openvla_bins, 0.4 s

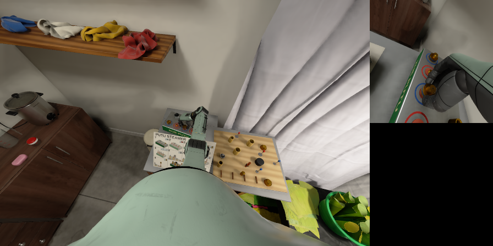R -2 26 1074, -2 60 80, -85 -43 30, 30, tips 20 30 149, 31 78 150, 8 80 150, -13 51 68. Base. Camera 1767, 2 -60 -80

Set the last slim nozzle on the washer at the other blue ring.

128 131 133 128 128 128 33 128 128 128 128 128 128 128 128 128 128 128 128 128 128 128
